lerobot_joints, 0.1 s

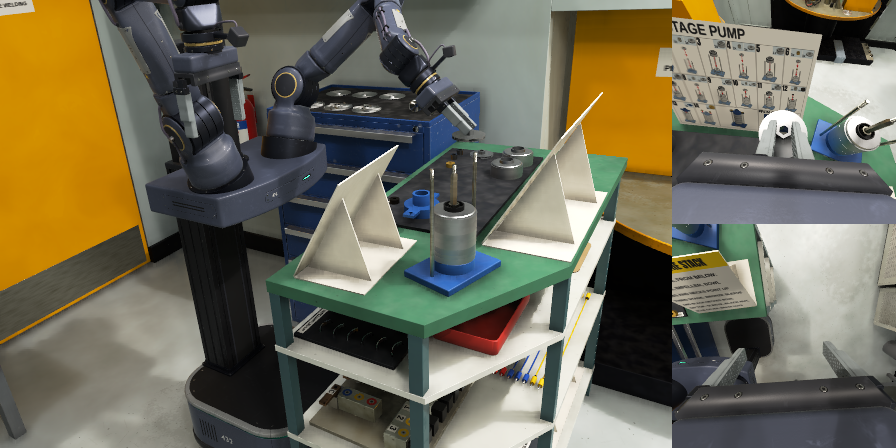R joints 11 -3 -5 90 -20 87 -16, 343 -401 1217, 0 0 -100, 0 -100 0, 110. L joints 8 43 44 96 -99 53 -99, 622 80 1104, 73 2 -68, 2 -100 0, 20. Torso joints 588. Base. Camera 1067 -1106 1453, -52 75 -42, 84 54 -7
{"right_j1.pos": 11.3, "right_j2.pos": -3.1, "right_j3.pos": -4.9, "right_j4.pos": 90.4, "right_j5.pos": -19.5, "right_j6.pos": 87.1, "right_j7.pos": -16.2, "right_grip.pos": 100, "left_j1.pos": 8.3, "left_j2.pos": 43.1, "left_j3.pos": 43.7, "left_j4.pos": 96.5, "left_j5.pos": -98.9, "left_j6.pos": 52.8, "left_j7.pos": -98.7, "left_grip.pos": 18, "t1.pos": 587.7, "forward.pos": 0.0, "left.pos": 0.0, "turn_left.pos": 0.0}

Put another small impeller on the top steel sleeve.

{"right_j1.pos": 11.3, "right_j2.pos": -3.1, "right_j3.pos": -4.9, "right_j4.pos": 90.3, "right_j5.pos": -19.5, "right_j6.pos": 87.1, "right_j7.pos": -16.2, "right_grip.pos": 100, "left_j1.pos": 5.0, "left_j2.pos": 46.5, "left_j3.pos": 46.2, "left_j4.pos": 90.1, "left_j5.pos": -95.7, "left_j6.pos": 50.9, "left_j7.pos": -109.4, "left_grip.pos": 0, "t1.pos": 587.7, "forward.pos": 0.1, "left.pos": -0.1, "turn_left.pos": 0.0}
